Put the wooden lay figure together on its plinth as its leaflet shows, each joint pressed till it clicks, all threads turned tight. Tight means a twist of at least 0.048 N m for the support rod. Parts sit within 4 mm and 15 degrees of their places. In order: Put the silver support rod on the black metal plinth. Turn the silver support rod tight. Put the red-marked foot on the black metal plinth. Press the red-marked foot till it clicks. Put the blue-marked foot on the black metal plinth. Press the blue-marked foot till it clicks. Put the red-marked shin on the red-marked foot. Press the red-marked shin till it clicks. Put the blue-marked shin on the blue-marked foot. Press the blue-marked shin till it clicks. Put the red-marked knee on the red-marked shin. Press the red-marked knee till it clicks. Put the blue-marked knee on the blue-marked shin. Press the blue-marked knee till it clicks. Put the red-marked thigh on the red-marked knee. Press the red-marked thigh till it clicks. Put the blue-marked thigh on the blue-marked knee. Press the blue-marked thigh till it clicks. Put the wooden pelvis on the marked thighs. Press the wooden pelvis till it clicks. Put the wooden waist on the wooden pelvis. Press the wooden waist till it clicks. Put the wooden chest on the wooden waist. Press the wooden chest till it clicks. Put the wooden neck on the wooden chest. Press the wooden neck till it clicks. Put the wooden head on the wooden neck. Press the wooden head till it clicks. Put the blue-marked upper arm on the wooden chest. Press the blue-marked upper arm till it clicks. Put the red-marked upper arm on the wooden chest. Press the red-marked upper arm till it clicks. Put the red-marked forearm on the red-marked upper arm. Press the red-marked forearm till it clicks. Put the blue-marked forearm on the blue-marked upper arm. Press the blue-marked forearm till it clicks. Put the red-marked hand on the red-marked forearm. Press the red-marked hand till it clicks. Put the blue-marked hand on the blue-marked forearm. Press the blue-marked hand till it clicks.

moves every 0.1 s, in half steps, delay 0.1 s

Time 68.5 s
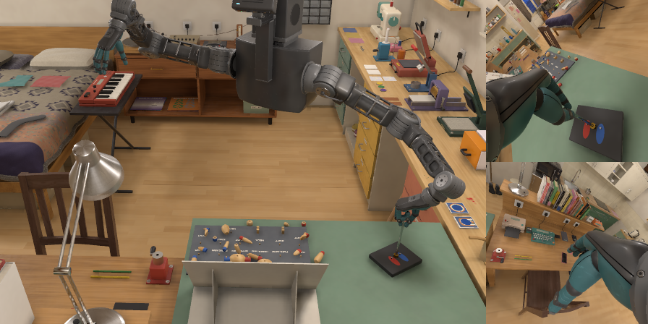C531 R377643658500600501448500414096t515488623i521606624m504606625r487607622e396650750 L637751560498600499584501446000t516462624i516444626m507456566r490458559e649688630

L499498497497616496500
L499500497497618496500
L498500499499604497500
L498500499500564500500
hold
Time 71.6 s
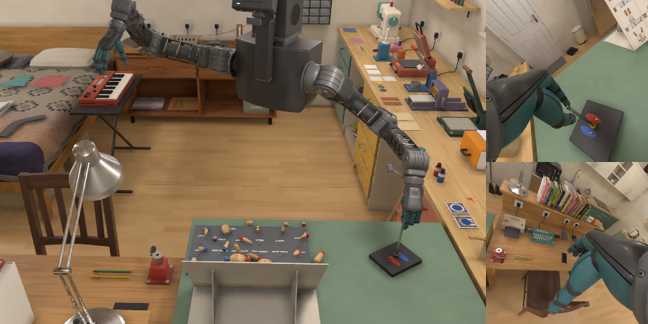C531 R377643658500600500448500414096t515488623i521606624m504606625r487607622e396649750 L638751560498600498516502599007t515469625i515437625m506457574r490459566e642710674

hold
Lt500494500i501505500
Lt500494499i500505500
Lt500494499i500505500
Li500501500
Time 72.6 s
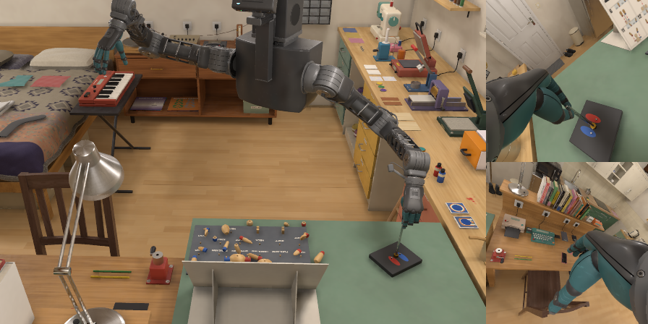C531 R377643658500600500448500414096t515488623i521606624m504606625r487607622e396649750 L638751560499600499531501595000t515460624i516443626m506456571r490459563e644708672

L499500502498608499500t501494498m500500497
L499502502498616499500m500500497r500500497
L499502502498618499500m500500497r500499498
L497500501498618499500m500500497r500499498
L499500502499618497500
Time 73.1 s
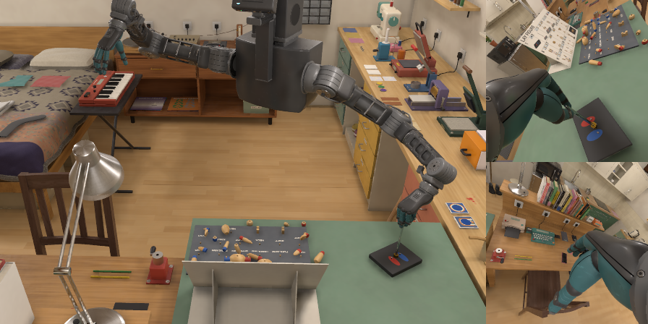C531 R377643658500600500448500414096t515488623i521606624m504606625r487607622e396649750 L637751560498600498596502527000t514460624i516442626m506456567r490459559e650699651

L499500502499618497500
L501500503499618497500
L501500503499618497500e491434404
L502498501500618496500e489416410
L502498501499616497500t503493498
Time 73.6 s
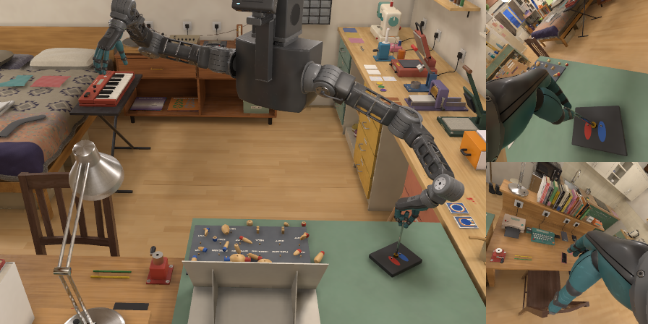C531 R377643658500600500448500414096t515488623i521606624m504606625r487607622e396649750 L637751560498600498573500431000t514461625i516443626m506456566r490458559e648683626

L502498501499616497500t502492498
L500500500499606497500
L500500500499568497500
L500500500500526500500
hold
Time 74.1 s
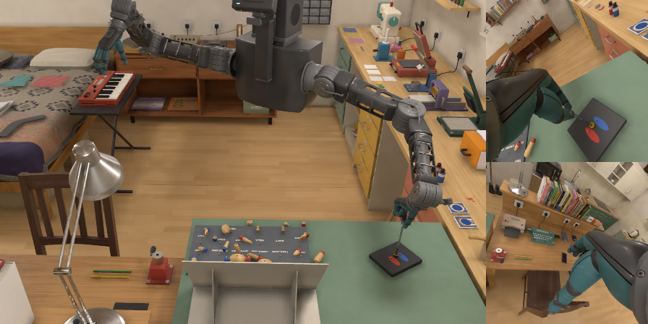C531 R377643658500600500448500414096t515488623i521606624m504606625r487607622e396649750 L638751560499600499511499401000t515461625i516445625m506456566r490458559e646675618

Lt501494498i501503499
Lm500500501r500500501
L497500501500494500500t500497499i500502499e501494498
L499500502500482500500t499500500i499500500m500500499r500500499
L500500500500454500500t499502500i499498500m500500499r500500499
L500502500501420503500t500504500i500496500
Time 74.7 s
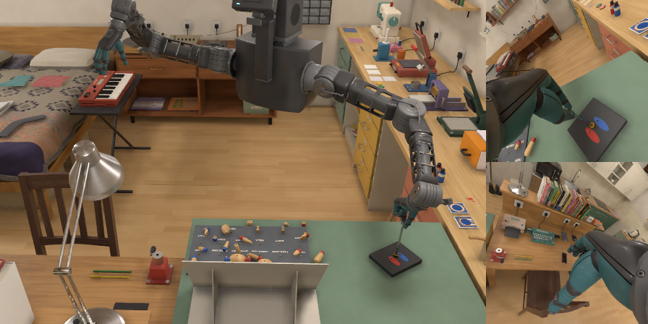C531 R377643658500600500448500414096t515488623i521606624m504606625r487607622e396650750 L638751560499600499519499402000t515462625i516444626m506456566r490458559e646675619

L498502499501396503500t500509500i499492500m500500502r500501502
L499502502501388503500t500507500i499491500m500499504r500501505
L502500501501386503500i499495500m500500504r500501506e523554576
L502500501503386504500t500500499i500499500m500499504
L502500501503388504500i500502500m500500502r500500503
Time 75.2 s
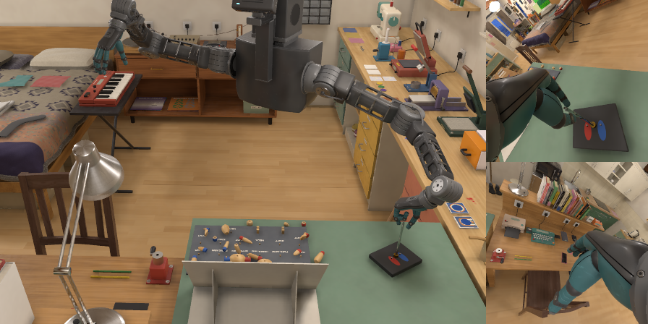C531 R377643658500600500448500414096t515488623i521606624m504606625r487607622e396650750 L638751560499600498589500455009t515470625i515435625m506456570r490460564e651687634

L499502502502388501500m500500502e509554605
L502500501502386501500m500500502
L501498498501386503500m500500502
L500500500501388503500m500500502e494530604
L497502501501388503500e480538596
